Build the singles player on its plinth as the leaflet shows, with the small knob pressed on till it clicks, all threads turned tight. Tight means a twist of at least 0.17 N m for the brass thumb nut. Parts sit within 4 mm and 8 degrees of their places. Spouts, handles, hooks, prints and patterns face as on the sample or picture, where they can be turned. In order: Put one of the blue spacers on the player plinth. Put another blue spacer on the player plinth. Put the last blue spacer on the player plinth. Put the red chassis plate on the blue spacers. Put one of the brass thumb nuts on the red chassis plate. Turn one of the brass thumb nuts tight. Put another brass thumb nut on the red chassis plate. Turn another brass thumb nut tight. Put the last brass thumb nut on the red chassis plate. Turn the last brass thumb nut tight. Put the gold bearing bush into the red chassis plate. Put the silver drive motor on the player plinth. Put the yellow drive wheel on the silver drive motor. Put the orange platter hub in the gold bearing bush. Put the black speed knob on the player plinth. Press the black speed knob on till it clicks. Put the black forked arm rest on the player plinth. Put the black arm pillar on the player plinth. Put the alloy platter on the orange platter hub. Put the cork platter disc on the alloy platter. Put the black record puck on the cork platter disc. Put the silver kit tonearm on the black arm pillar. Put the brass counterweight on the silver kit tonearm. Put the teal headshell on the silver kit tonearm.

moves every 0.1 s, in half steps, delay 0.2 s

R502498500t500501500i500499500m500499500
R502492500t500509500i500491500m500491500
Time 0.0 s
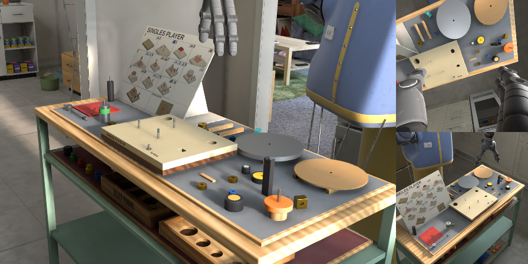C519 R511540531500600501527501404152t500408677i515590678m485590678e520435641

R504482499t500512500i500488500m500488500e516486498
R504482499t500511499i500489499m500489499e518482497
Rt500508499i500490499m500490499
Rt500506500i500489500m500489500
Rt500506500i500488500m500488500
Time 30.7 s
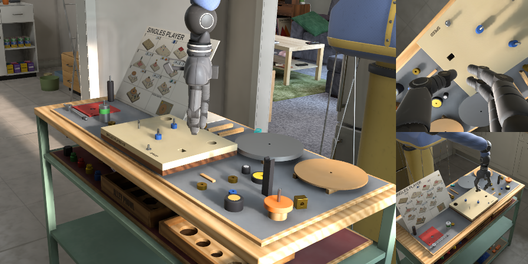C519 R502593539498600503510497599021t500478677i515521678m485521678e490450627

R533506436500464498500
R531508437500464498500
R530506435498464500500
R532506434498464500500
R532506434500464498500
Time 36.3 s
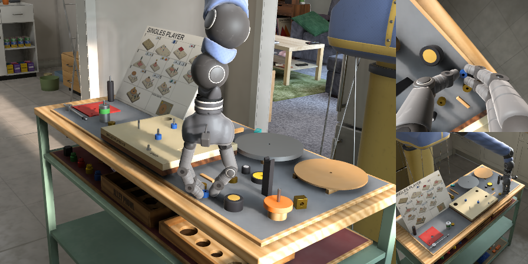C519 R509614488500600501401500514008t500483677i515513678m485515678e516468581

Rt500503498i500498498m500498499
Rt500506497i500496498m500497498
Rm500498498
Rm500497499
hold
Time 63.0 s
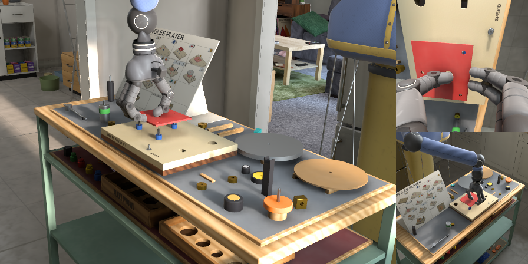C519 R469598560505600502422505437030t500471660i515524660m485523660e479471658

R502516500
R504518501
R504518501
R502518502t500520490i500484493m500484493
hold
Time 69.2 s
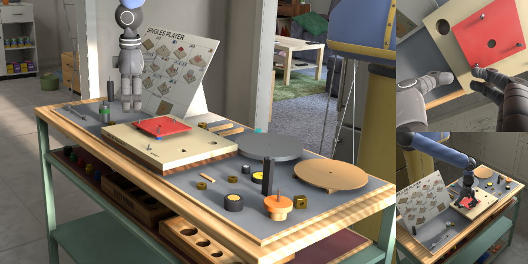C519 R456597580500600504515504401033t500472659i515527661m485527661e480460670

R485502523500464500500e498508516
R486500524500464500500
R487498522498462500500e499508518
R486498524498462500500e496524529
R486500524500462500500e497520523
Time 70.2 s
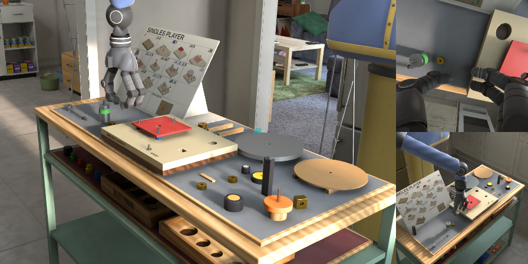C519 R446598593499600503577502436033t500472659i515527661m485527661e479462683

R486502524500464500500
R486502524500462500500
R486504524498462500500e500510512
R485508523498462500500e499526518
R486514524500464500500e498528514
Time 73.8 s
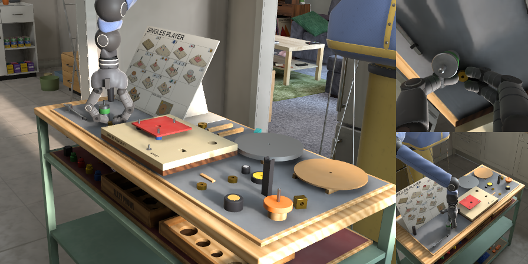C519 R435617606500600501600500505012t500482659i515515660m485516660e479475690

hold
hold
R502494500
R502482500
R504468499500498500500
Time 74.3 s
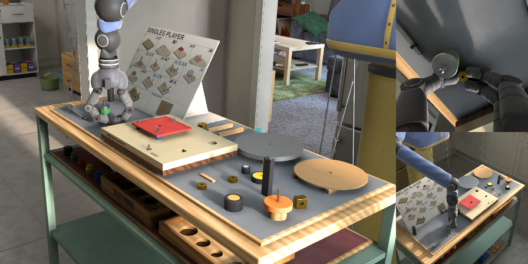C519 R435617606500600501600500505011t500482658i515515660m485516660e479475690

R509458495500486500500
R514456488500472500500e500498502
R516462483500464500500
R516476483502464500500
R515480481500464500500
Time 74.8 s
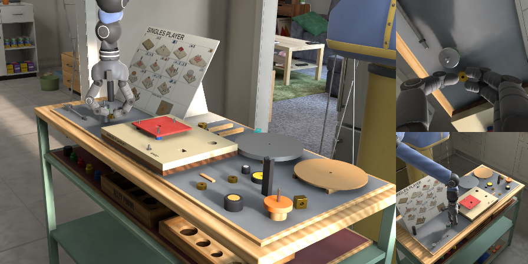C519 R436610605500600501599500516011t500482658i515515660m485516660e479472692

R516484483500464500500
R516484485500462500500
R516484485500464500500
R516486483500464500500
R516488483500464500500
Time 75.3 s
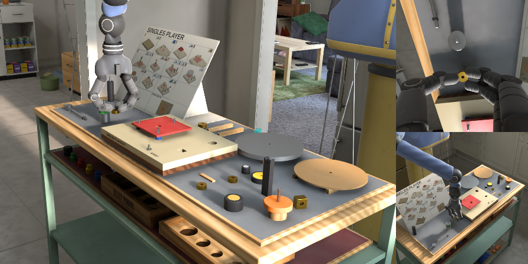C519 R440605601500600501587500549011t500482658i515515660m485516660e479468690

R516488483502464500500
R516488483502464500500e498510488
R516488483500464498500e499512492
R516490487500464498500
R516488485500464500500
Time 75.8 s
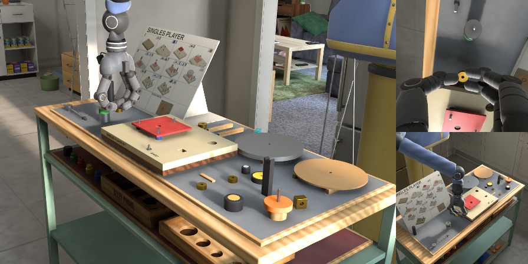C519 R443602596499600501565499576011t500482658i515515660m485516660e479466686

R518488483500464500500
R518490483500464500500
R516490483500464500500
R516490483500464500500
R516490485500464500500e498504490
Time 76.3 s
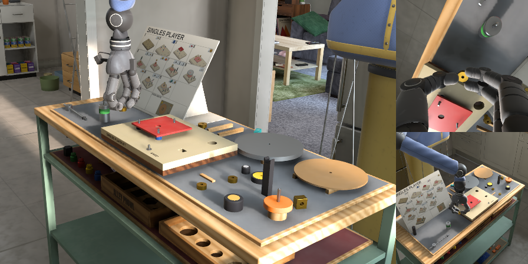C519 R447601592500600501536499593011t500482658i515515660m485516660e479464684

R516490485500464500500e497516494
R516490485500464500500e498510488
R516490483500464500500e500500484
R515488481500464500500
R518490483500464500500
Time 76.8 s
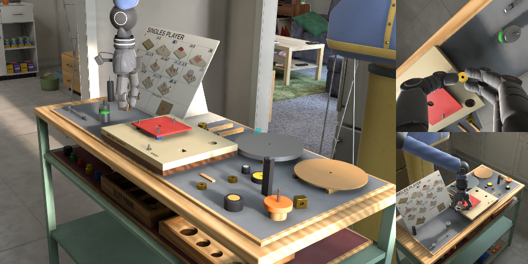C519 R450599588500600501501499600011t500482658i515515660m485516660e479464681

R516490485500464500500
R516488485500464500500
R516488483500464500500
R516490483500462500500
R516490485500464500500e500504486
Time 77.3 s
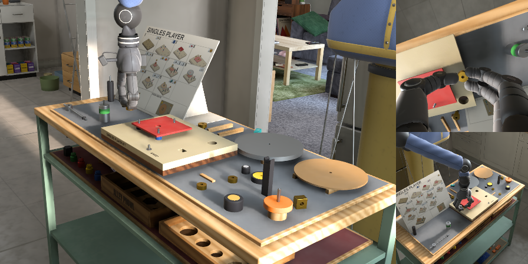C519 R454597584500600501467499594011t500482658i515515660m485516660e479461677

R516490485500464500500e497518494
R516492485500464500500
R516492483500464500500
R516492483500464500500
R516492483500464500500i500494498
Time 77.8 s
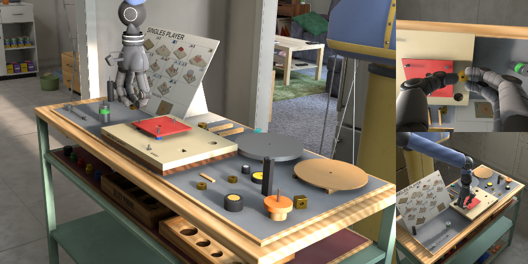C519 R457595580500600501436499577011t500482658i515515660m485516660e479460675

R518492483500464500500
R518494483500464500500
R516496485500464500500
R512500488500470500500
R511504490500476500500
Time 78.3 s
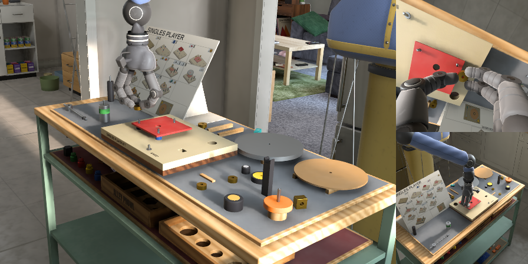C519 R461594575500600501414499551011t500482658i515515660m485516660e480457670

R509508493500486500500
R506510497500494500500
R504506499
hold
hold
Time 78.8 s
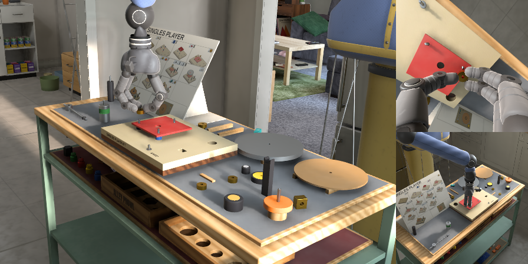C519 R463596573500600501406499534011t500482658i515515660m485516660e480457667

hold
R502498500
hold
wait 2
R501500496497500505500
R498506490495500509500
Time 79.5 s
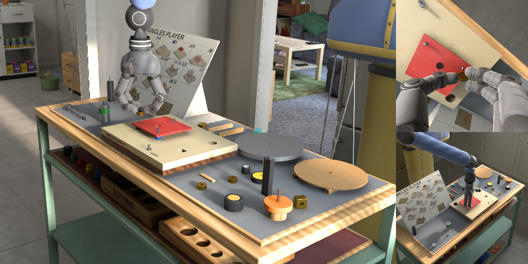C519 R463597573500600501406499534011t500482658i515515660m485516660e480458667

R501510492495500509500
R501512494
R502512498
R502510498
R502510500
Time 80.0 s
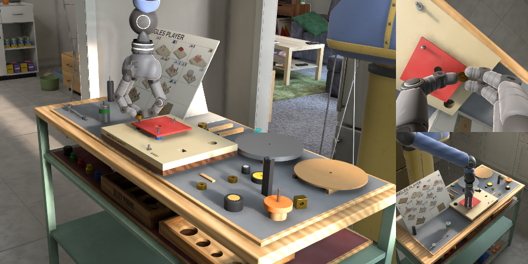C519 R462600571495600498406496534011t500482658i515515660m485516660e480459667

R502508502
R502504502
R502502502
hold
hold
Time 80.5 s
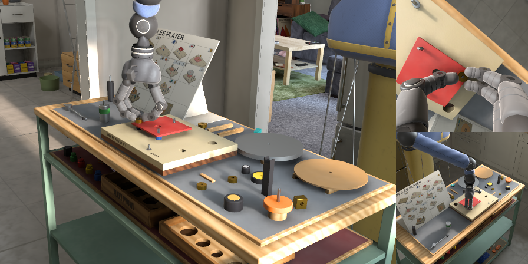C519 R462602571495600498406496534011t500482658i515515660m485516660e480461666

R502500500503502495500
R502498500507504493500
R504498499505512493500
R504498499502524498500
R504498499500554500500e498518498
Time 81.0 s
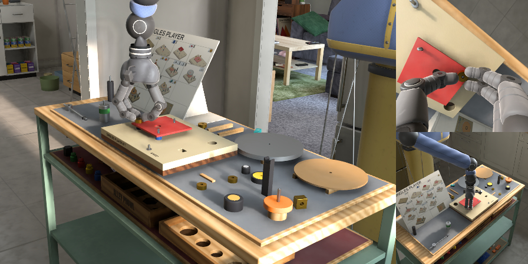C519 R462602571498600501407498536011t500482658i515515660m485516660e480461664

R504500501500582500500
R504500501500596500500
R504500501498598502500
R504500501498600502500e497532507
R506500501500600500500
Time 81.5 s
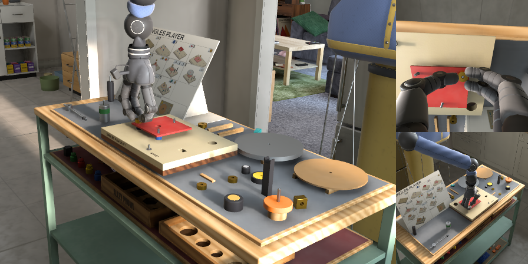C519 R462602571499600501447499585011t500482658i515515660m485516660e479466666

R506498501500598500500
R506500501498598500500
R506500501498600500500
R507500503498598500500e499528504
R508500501500598500500
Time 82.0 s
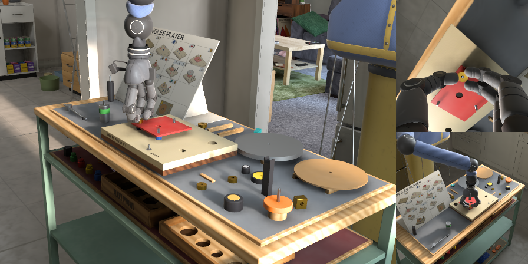C519 R462602571499600501537500593011t500482659i515514660m485516660e478474669

R508500501500598500500
R508500501498598500500
R508500501498600500500
R506500501500600500500e500526500
R506500499500598500500
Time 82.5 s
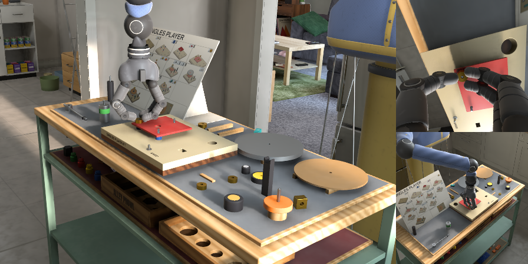C519 R462602571499600501597501526011t500481659i515514660m485515660e478481672

R506498499500598500500
R506500499498598500500e501524504
R506500499498600502500
R506500499498600500500
R506500499498598500500
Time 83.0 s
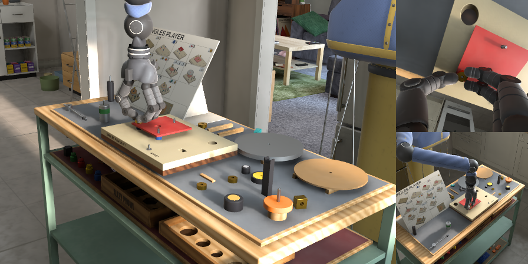C519 R462602571499600501579502439011t500481659i515514660m485515660e478486673

R506500499500598500500e502522500
R506500499500598500500
R506500499498598502500
R504500499498598502500e502524502
R504500499498598500500
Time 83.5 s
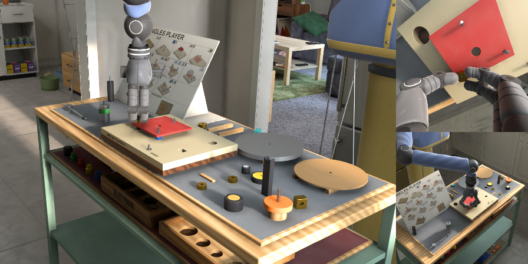C519 R462602571499600501498501400011t500481659i515514660m485515660e478492674

R504500499498598500500e502520498
R504500499500598500500
R504500499500598502500
R504500499498574502500
R504500501498534500500
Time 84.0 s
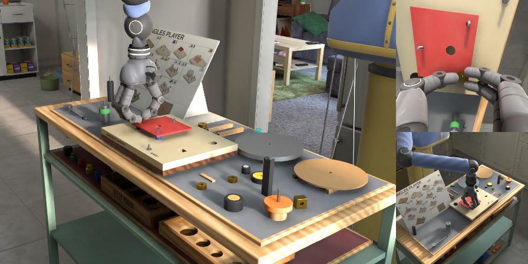C519 R462602571499600501419500441011t500482658i515514660m485515660e479497674

R502500502500508500500
hold
Ri500495498
R504500499500498500500t500504498i500498499m500496498e497490494
R504500499500496500500t500499500i500500501m500501500e497484494
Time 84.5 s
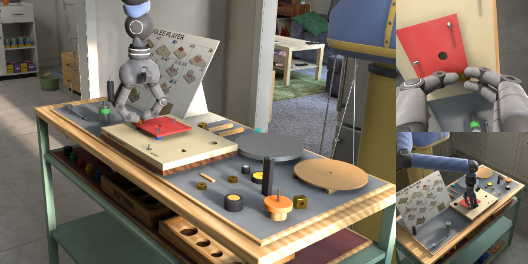C519 R462602571499600501407499463011t500482658i515514660m485516660e479499675

R502500500502490500500t500498500i500502500m500502500e499480492
R502500500502482500500t500497500i500503500m500503500
R504498501500458500500t500496500i500504500m500504500
R504496501500426500500i500503500
R502494500500408500500t500499500i500503500
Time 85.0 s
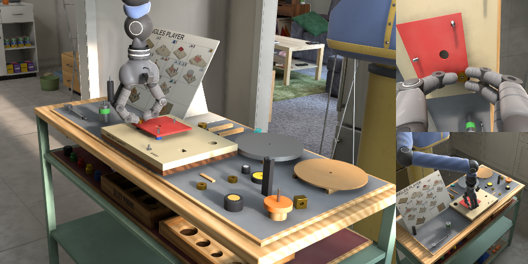C519 R462603571499600501412500453015t500479658i515516660m485518660e478495674

R504494497502404500500
R504496499502404500500
R504496499502402500500t500501500
R502498502502402500500e499482494
R502496500502402498500
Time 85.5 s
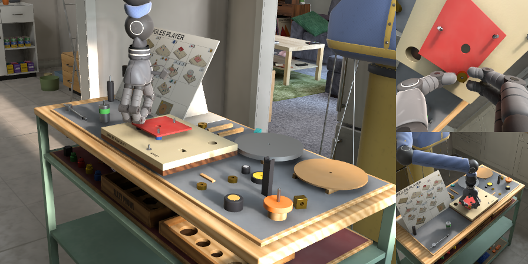C519 R462603571499600501469501405020t500478658i515520660m485520660e478492674

R504496499502402498500
R504496499500404500500e499482496
R502496500500404500500
R502496500502402500500
R502496500502402500500e498482488
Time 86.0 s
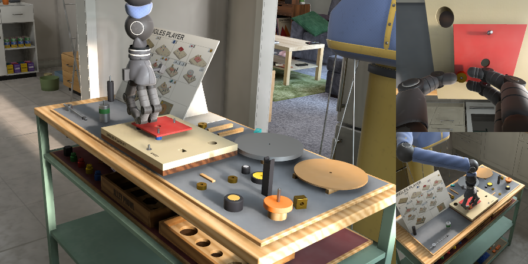C519 R462603571499600501565502424019t500478658i515520660m485520660e478486673

R502498500500402500500
R504496499500402498500
R504496499502404500500e500476488
R504498499502404500500
R504496497502404500500t500500501
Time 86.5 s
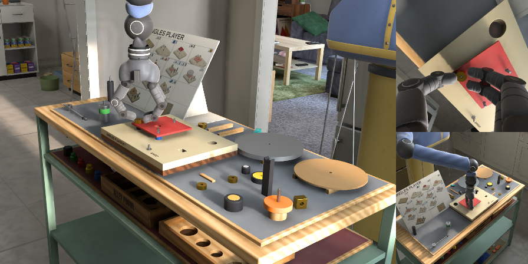C519 R462603571499600501600501507019t500478658i515520660m485520660e478481672

R504498499500404500500
R502496500500402500500e502480488
R502496500502402500500
R504496499502402500500
R504496499500402498500e504474485
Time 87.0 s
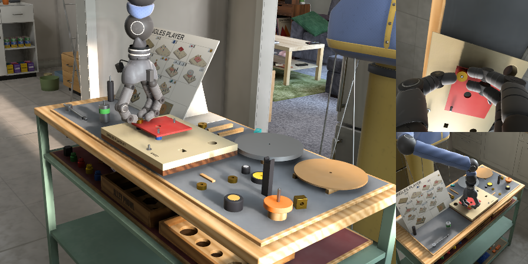C519 R462603571499600501563500578020t500478659i515520660m485520660e478474669

R502496502500404498500
R502496500500404500500
R504496499502402500500
R504496499502404500500
R502496498500404500500e505474481
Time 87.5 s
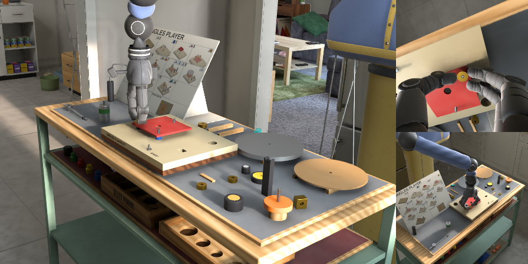C519 R462603571499600501466499594019t500478659i515520660m485520660e479466666

R502496500500400500500
R504496499502414500500
R504498499500454500500
R502496502500488500500
hold
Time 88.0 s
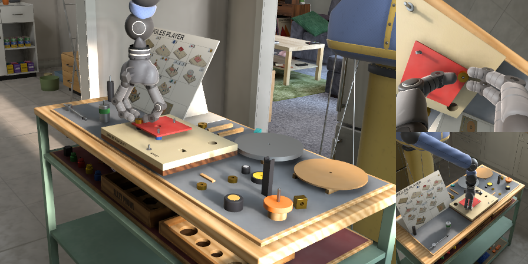C519 R462603571499600501407498538019t500478659i515520660m485520660e481458661

R504496499500500500500
hold
Rt500505500i500495500m500495500
R502498500500504500500
R502498500500508500500t500505500i500495500m500495500
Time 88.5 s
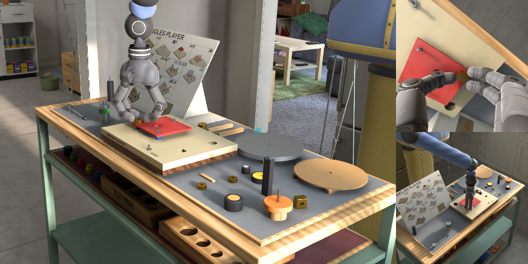C519 R462603571499600501407499536019t500478659i515520660m485520660e481458661

R502496500500514500500t500499500i500495500m500498500
R502498500500532502500i500495500m500500499
R502498500500562502500t500502498i500498498m500497498
R504498501498586500500t500506496i500497497m500494497e494530513
R504498501498596500500t500509495i500495496m500491496
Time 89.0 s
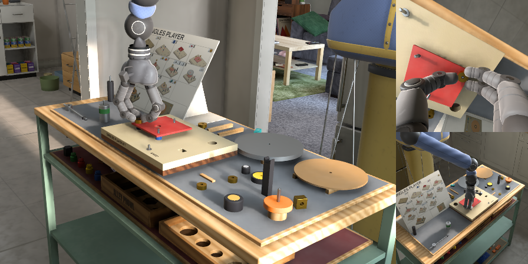C519 R462603571499600501416498554012t500481659i515513661m485517661e480459662

R504498501500600500500
R506498501500600502500
R507498503498598502500
R507498503498596500500e496532513
R509498503500596500500
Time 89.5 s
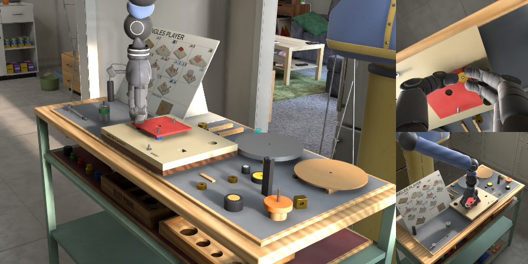C519 R462603570499600501491499600011t500482658i515514660m485517660e479467666

R508498501500598502500
R508498501498598502500e499530504
R508498501498598500500
R508498501500598500500
R508498499500598500500
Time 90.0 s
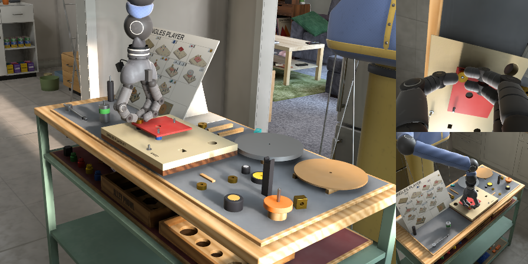C519 R462603571498600501573501568011t500481658i515513660m485516660e478474669

R508498499498596500500
R508498499498598502500
R508498499500598502500e499522496
R508498497500596500500e501516496
R506498497498598500500e500524502
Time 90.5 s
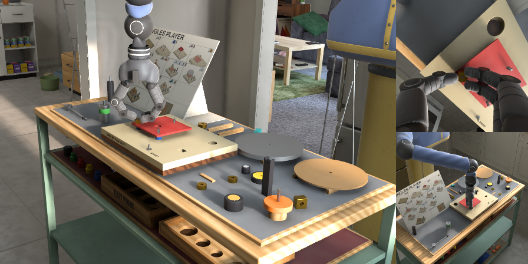C519 R462603571498600501598502482011t500481659i515513660m485516661e478482672

R506498499498598500500
R506498499498598500500
R506498497500596500500e502522500
R506498497500598500500
R504498497498598502500
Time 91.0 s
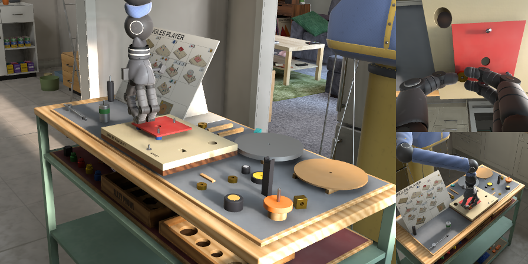C519 R462603571499600501546501411011t500481659i515513660m485516661e478487673

R504498497498598502500
R504498499498598500500e500518500
R504498499498598500500
R504498499500598500500
R502498500500598500500
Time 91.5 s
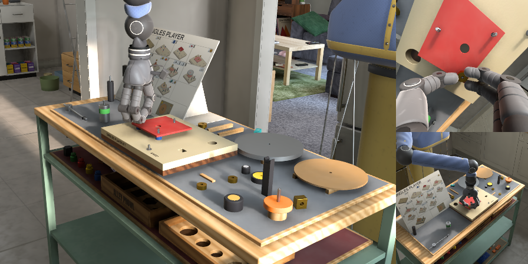C519 R462603571499600501456500410011t500481658i515513660m485516661e478492674

R502498500498594502500e502516500
R502498500500560502500
R502498502500522500500
hold
Rt500508496i500495497m500492495
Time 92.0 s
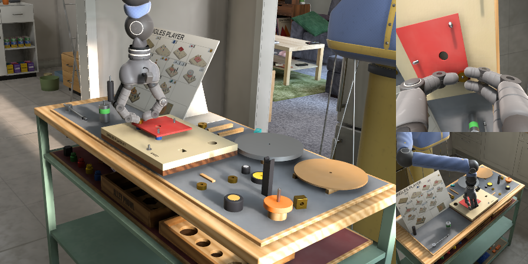C519 R462603571499600501407500462011t500482658i515514660m485516661e478496674

Rt500507497i500496498m500493496
R502498502500496500500t500502499i500498499m500497499
R502498502500494500500t500499500i500501500m500501500e499490496
R502498502500488500500t500498500i500502500m500502500e499490496
R502498502500478500500t500496500i500504500m500504500
R502498500500448500500i500504500m500504500
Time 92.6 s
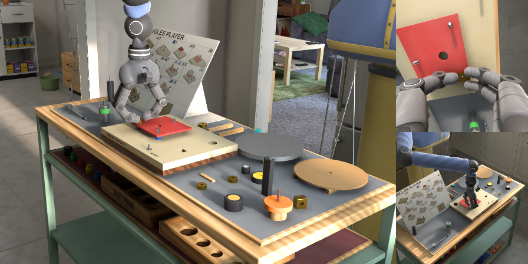C519 R462603571499600501408500461012t500481658i515514660m485516661e478495674

R502496500500418500500t500498500e499486496
R504496499502406500500i500503500
R504496499502404500500t500501500
R504498499502402500500m500500499e499484492
R504496499500402500500
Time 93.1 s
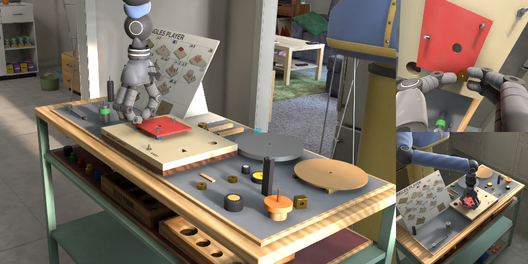C519 R462603571499600501450501414020t500477658i515519660m485521661e478492674

R504496499500402500500
R502496500502402500500e501480494
R502496500502404500500
R502496498502404500500
R502498500502402498500e498480488
